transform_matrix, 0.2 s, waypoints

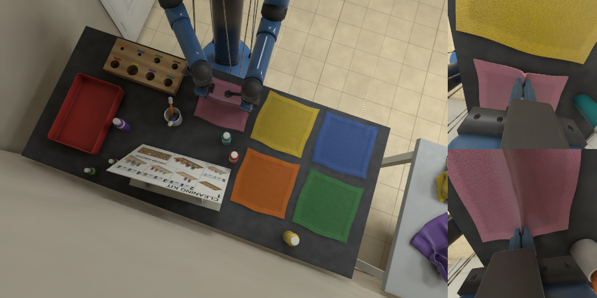R 389 -25 36, 0 -1 -100, 98 -19 0, 7. L 425 171 37, 0 0 -100, 98 -19 0, 7. Base. Camera 832 134 1188, -17 -3 -98, -16 99 0
right matrix: 0.186 0.983 0.002 0.389 0.982 -0.186 -0.005 -0.025 -0.005 0.003 -1.000 0.036; gripper: 0.007
left matrix: 0.188 0.982 -0.003 0.425 0.982 -0.188 -0.004 0.171 -0.004 -0.002 -1.000 0.037; gripper: 0.007
base: 0.000 0.000 0.000

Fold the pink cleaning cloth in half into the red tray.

right matrix: 0.186 0.982 0.010 0.389 0.982 -0.186 -0.004 -0.025 -0.002 0.010 -1.000 0.063; gripper: 0.008
left matrix: 0.188 0.982 0.006 0.425 0.982 -0.188 -0.003 0.171 -0.002 0.006 -1.000 0.063
